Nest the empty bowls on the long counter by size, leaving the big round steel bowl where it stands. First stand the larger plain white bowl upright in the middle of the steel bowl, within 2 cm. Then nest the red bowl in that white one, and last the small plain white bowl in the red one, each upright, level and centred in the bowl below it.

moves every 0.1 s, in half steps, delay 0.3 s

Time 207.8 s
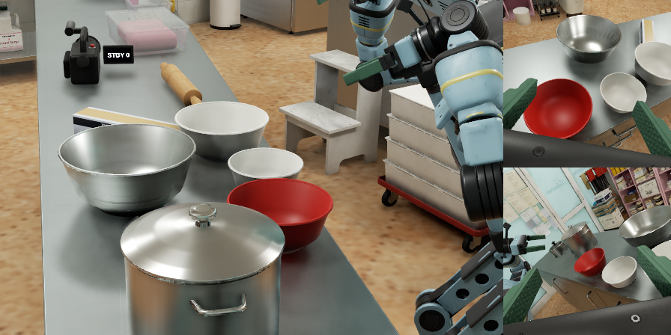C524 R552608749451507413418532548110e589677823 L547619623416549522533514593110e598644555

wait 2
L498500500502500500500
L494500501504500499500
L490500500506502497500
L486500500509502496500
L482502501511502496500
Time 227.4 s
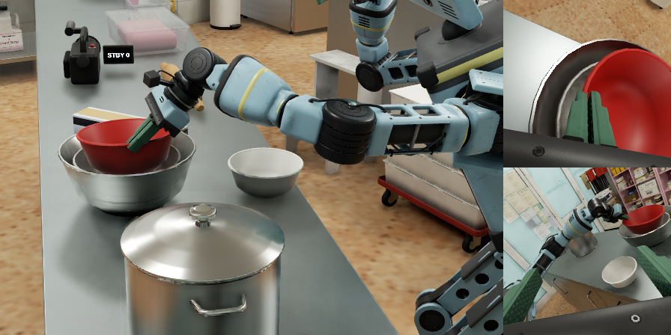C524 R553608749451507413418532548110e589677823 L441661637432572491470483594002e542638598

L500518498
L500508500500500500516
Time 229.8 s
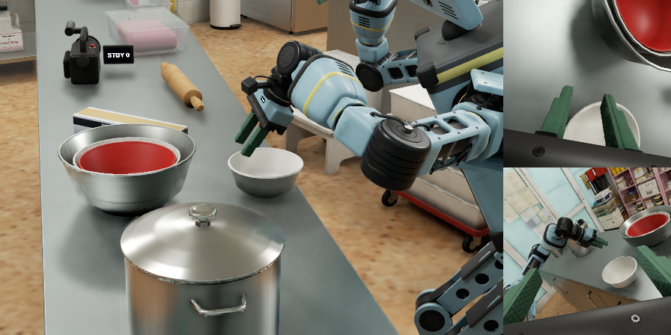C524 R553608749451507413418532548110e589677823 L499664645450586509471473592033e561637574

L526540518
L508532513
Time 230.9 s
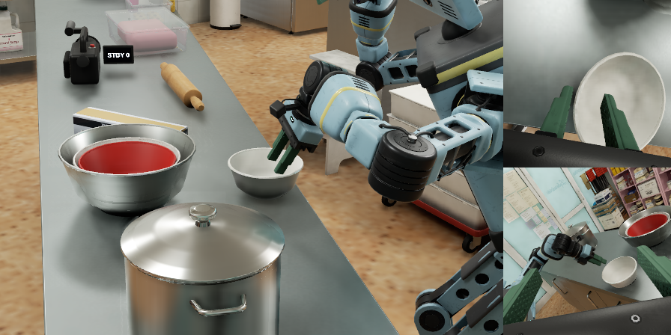C524 R553608749451507413418532548110e589677823 L514678652456589514471471591033e564641571

L501518504498500500500
L498508502
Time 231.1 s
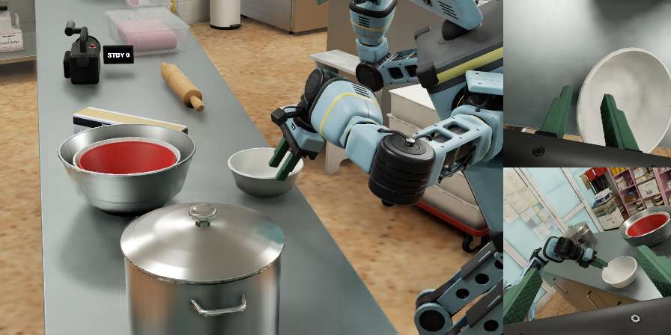C524 R552608749451507413418532548110e589677823 L515681652456589514471471591033e564643571

L500504502
hold
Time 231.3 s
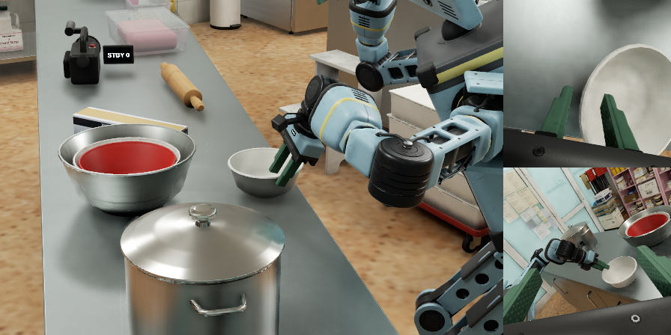C524 R552608749451507413418532548110e589677823 L515684653456589514471471591033e563644571

L500500500500500500467
hold
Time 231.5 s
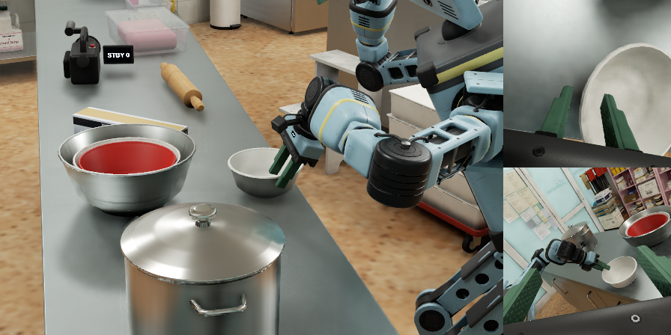C524 R552608749451507413418532548110e589677823 L515685653456589514471471591033e563645572

hold
hold
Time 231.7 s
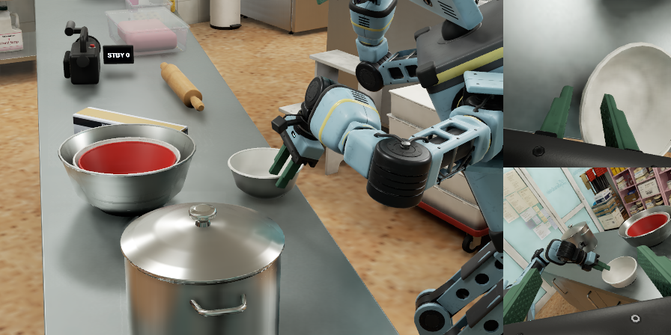C524 R552608749451507413418532548110e589677823 L515685653456589514471471591033e563645572

hold
hold
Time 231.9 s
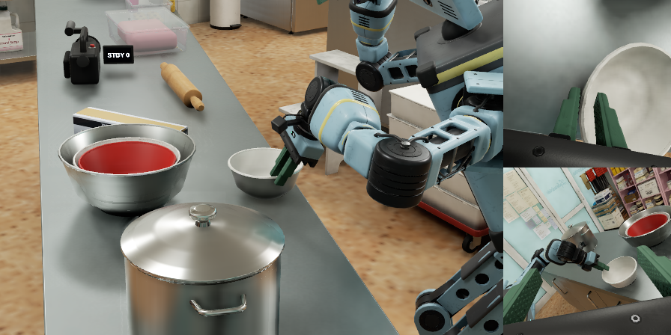C524 R552608749451507413418532548110e589677823 L515685653456589514471471591011e563645572

hold
hold
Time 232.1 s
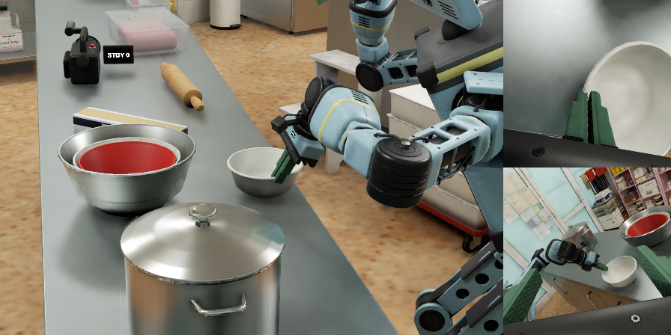C524 R552608749451507413418532548110e589677823 L515685653456589514471471591002e563645572

L500484500
L500466500
L500446500502500500500e499472504
L498428500
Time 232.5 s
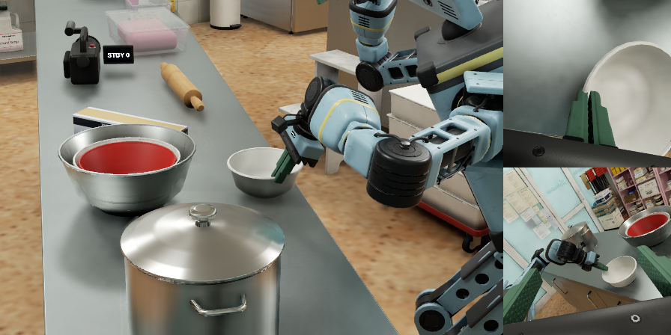C524 R552608749451507413418532548110e589677823 L515685653456589514471472591002e563645572

L492412499
L484404499
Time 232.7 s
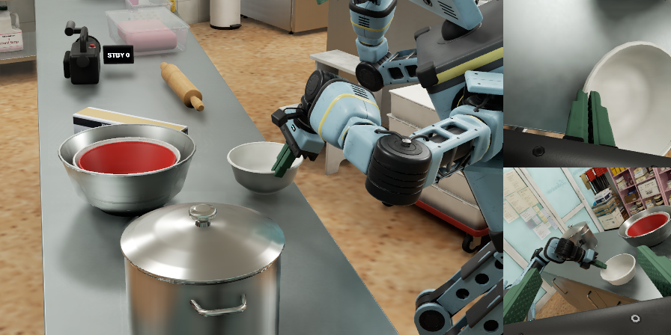C524 R552608749451507413418532548110e589677823 L515680653456589514471472591002e562643572

L464406494
L443414490498500500500
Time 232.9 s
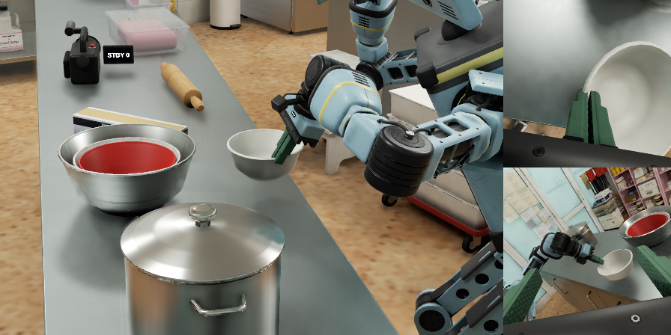C524 R553608749451507413418532548110e589677823 L515672653456589514471471591002e562640572

L425432487e477468531
L410450486498500500500
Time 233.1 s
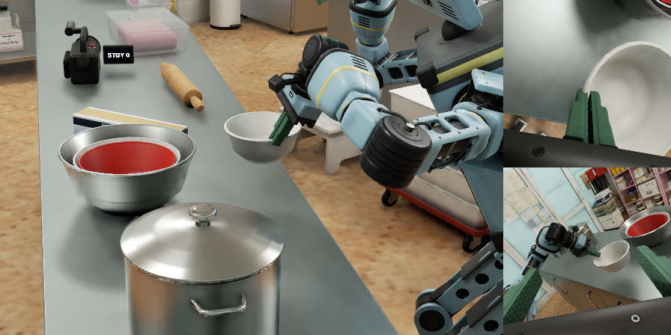C524 R553608749451507413418532548110e589677823 L513664653456589514471471591002e561636574

L403466483
L400480483496498503500
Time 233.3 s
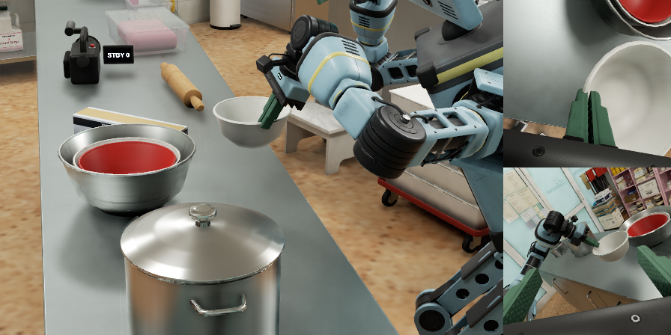C524 R553608749451507413418532548110e589677823 L505653652457589513471472592002e558633577

L395490482
L395498482496500503500
